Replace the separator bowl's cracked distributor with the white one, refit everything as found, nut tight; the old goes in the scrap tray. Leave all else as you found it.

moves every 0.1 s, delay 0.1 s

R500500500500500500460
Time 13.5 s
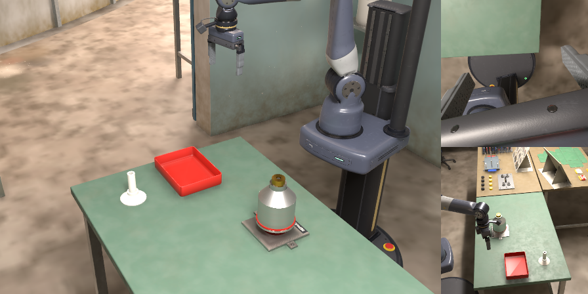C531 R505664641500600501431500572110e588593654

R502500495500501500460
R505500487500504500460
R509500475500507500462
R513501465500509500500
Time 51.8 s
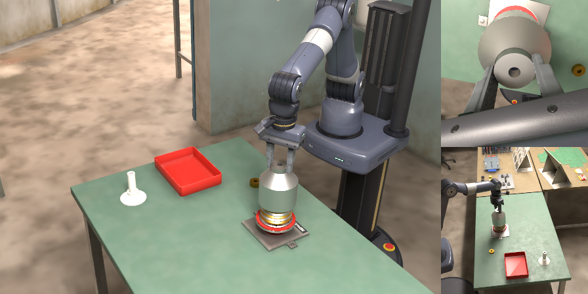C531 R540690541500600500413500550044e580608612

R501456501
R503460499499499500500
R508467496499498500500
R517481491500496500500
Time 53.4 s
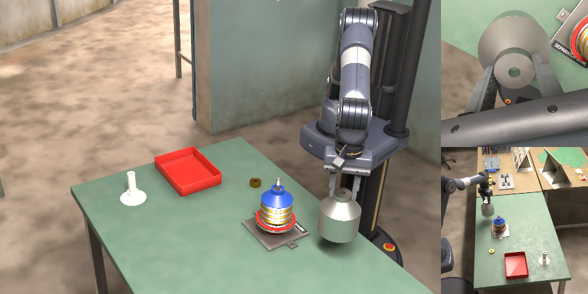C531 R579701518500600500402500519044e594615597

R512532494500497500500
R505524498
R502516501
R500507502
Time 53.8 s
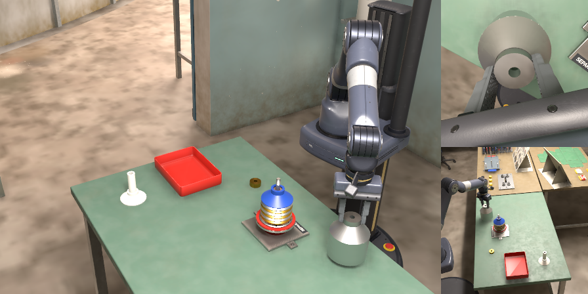C531 R585716514500600500401500515044e596621590

R500501501499500500517
R500500501
hold
hold
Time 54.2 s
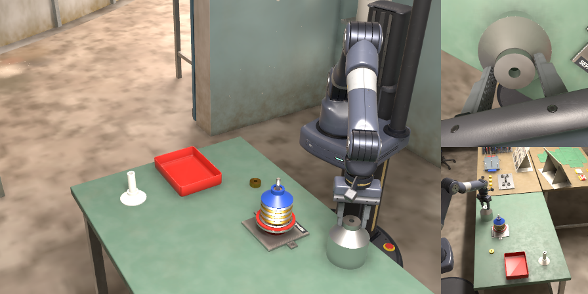C531 R585718514500600500401500515053e596621590

hold
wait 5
R500490502
R499480502500500500491
R495469504500501500500
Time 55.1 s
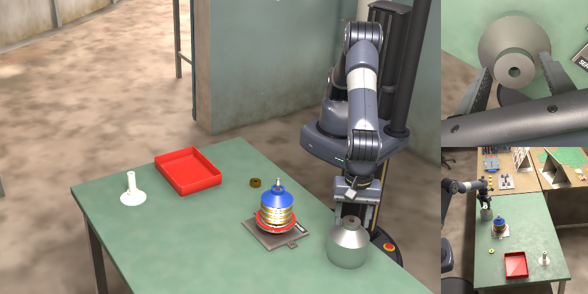C531 R585717515500600500401500515061e596621591

R490464507500502500500
R481461513500504500500
R471464518500506500500
R465471522500508500500
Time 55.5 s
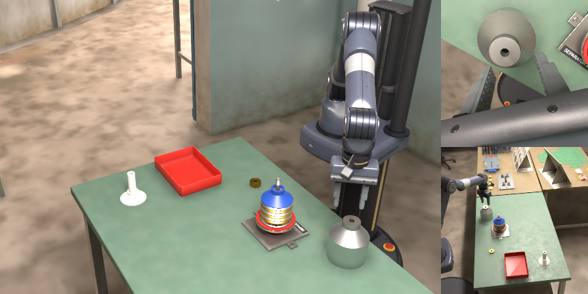C531 R580702517500600500402500518052e595615597

R461477524500509500500
R458484526500510500500
R456491527500511500500
R456499527501511500500
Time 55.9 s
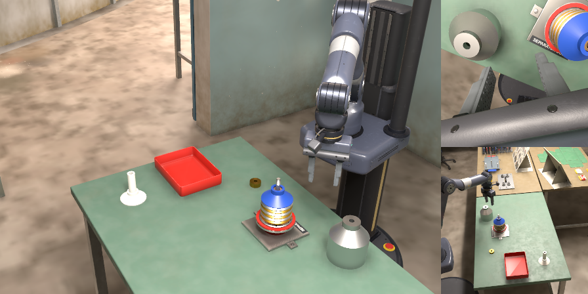C531 R564692527500600499405500531052e589610605

R457507526501511500500
R461519524500510500500
R468528520500508501500
R480533513500505501500
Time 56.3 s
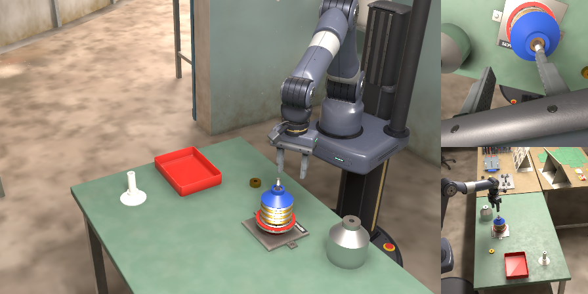C531 R545696538501600500411501546052e582609610

R490533507
R497525503
R500516502
R501507501
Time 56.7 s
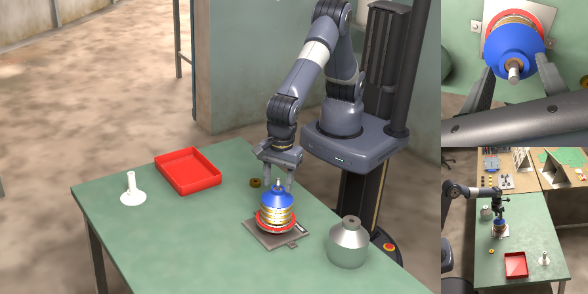C531 R539709541500600500413500550052e577612607

hold
R500499501
hold
R500499501500500500479
hold
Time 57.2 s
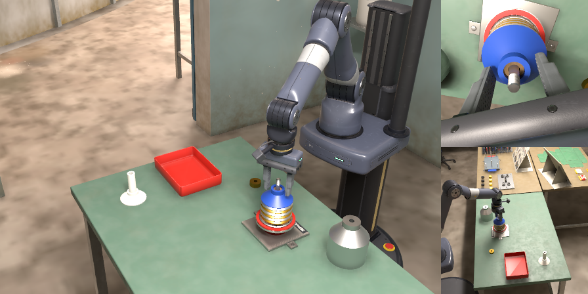C531 R539711541500600500413500550052e577612607

hold
hold
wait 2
R500498502
R500490501
